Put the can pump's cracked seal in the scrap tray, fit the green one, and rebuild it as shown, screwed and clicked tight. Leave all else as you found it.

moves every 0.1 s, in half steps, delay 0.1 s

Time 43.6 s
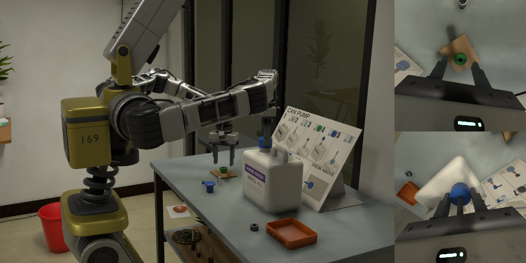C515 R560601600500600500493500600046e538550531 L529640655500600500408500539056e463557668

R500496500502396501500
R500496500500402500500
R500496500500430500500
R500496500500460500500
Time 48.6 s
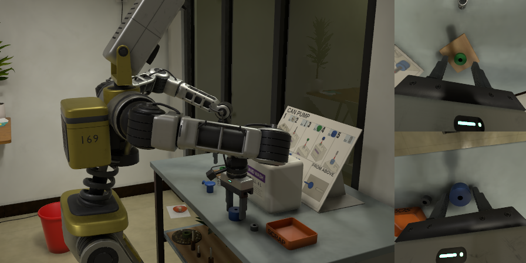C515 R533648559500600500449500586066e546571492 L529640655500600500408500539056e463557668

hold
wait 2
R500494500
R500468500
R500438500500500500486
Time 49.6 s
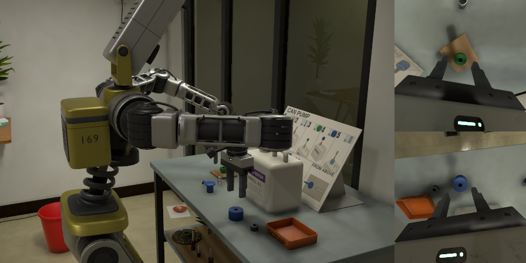C515 R533627560501600500449500586052e546562490 L529640655500600500408500539056e463557668

R520404529499500502500
R530414547
R540424560
R547430566
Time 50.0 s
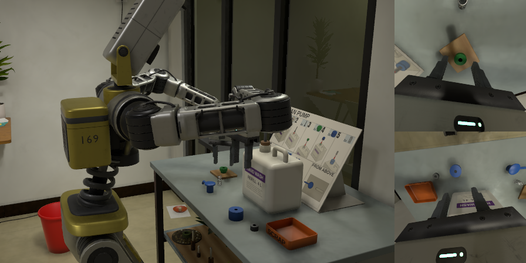C515 R538607567500600500449500586052e546551494 L529640655500600500408500539056e463557669

R548432569
R548434569
R548434569
R548434569
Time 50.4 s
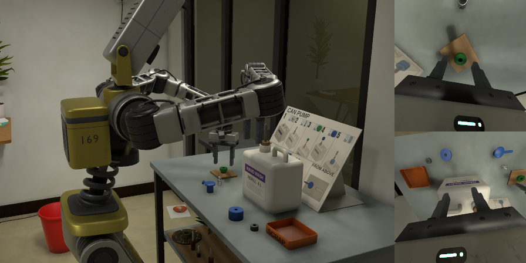C515 R548592582499600500449500586052e545545509 L529640655500600500408500539056e463557669

R546436568
R546442564
R537474549
R526508533
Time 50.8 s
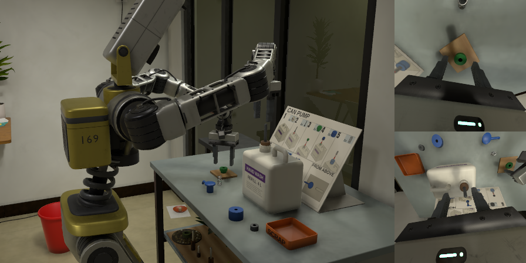C515 R558579596499600500449500586052e538539527 L529640655500600500408500539056e463557669

R516518517
R508510509
hold
hold
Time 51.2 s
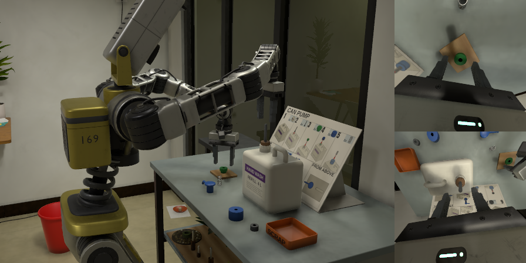C515 R560581600499600500449500586052e535541534 L529640655500600500408500539056e463557669

hold
hold
hold
R500522500
R500544500
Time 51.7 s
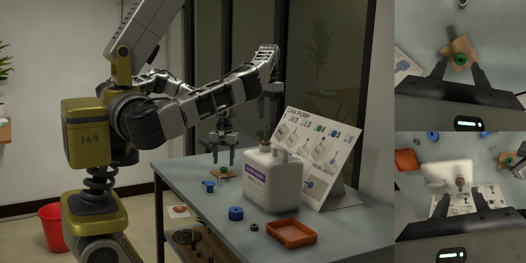C515 R561582600500600500449500586052e535541534 L529640655500600500408500539056e463557669

R500556500
R500556500 L500502500
R501554498 L499512502
R501550498 L501524502
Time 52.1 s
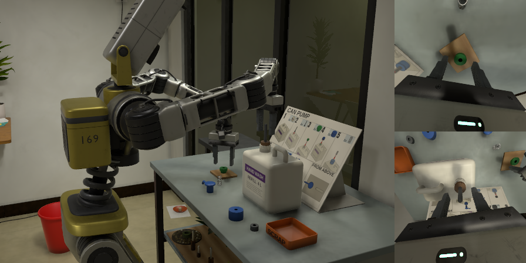C515 R561594600500600500449500586052e537546532 L529640655500600500408500539056e463557669

R500540500 L501526502
R500528500 L500522500
R500516500 L500514500
R502508501 L500506500
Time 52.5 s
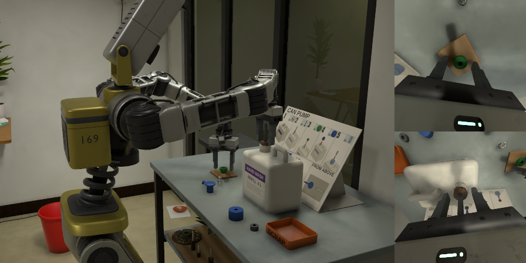C515 R560601600500600500449500586052e538550531 L529645656500600500408500539056e464560668

hold
hold
R500500500500500500471 L500500500500500500467
hold
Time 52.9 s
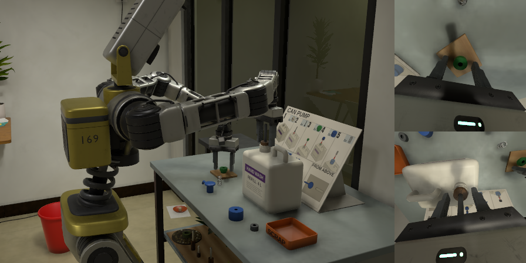C515 R561602600500600500449500586047e539551531 L529646656500600500408500539054e464560668

hold
hold
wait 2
R500486500 L500500500500500500490
R500470500
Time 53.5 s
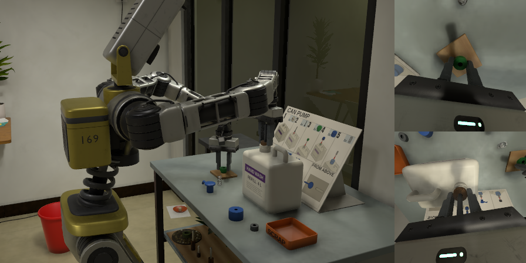C515 R561602600500600500449500586031e538551531 L529646656500600500408500539030e464560668

R498456499
R498446499 L500494500
R500440500 L500470500
R500436500 L500440500
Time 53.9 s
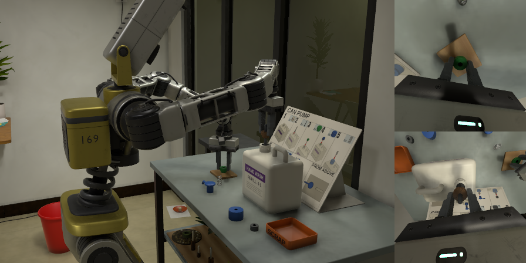C515 R561591600500600500449500586031e537547532 L529645656500600500408500539030e464560668

R500436500 L500414500e486456504
R501440498 L501402496
R501452482 L509400484
R504472459 L517406470
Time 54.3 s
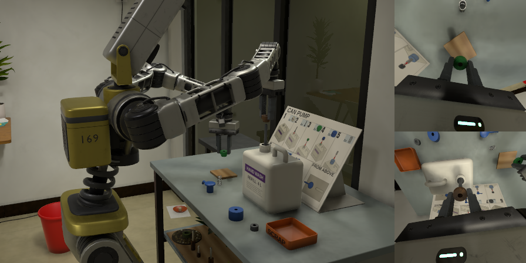C515 R561578599500600500449500586031e534540534 L529625655501600500408501539030e461552669

R508508438 L530416449
R510542424 L537428434
R510560419 L540436429
R510560419e527524410 L543440427
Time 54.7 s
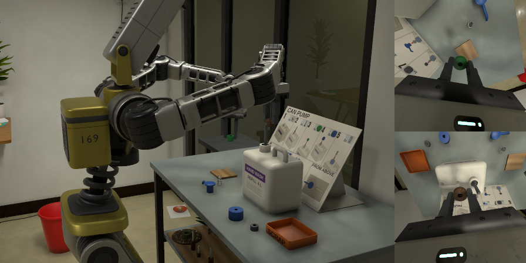C515 R563582585500600500449500586031e541540520 L536608643500600500408500539030e466544665

R510558419 L541440425
R510558419 L541440425e549464448
R508560419 L543438425
R510560419 L543440427
